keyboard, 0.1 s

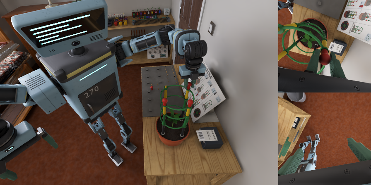R -347 416 152, 3 100 -2, -70 0 -72, 110. L 215 536 544, 3 100 -1, 99 -3 11, 25. Base. Camera 973, -6 72 69, 100 9 0

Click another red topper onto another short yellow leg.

L> f2 x3
